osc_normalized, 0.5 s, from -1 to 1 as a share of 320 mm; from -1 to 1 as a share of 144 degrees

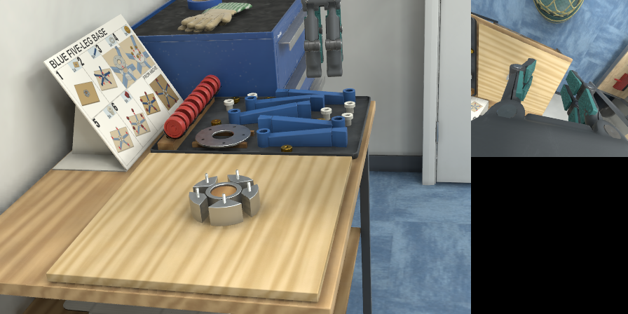R 531 61 349, 0 0 -100, 0 100 0, 58. Base. Camera 481 1058 657, 18 -89 -42, -98 -15 -10

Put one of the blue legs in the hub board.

[0.044, -0.401, -0.175, 0.000, -0.001, -0.012, 0.29, 0.000, 0.000, 0.000]
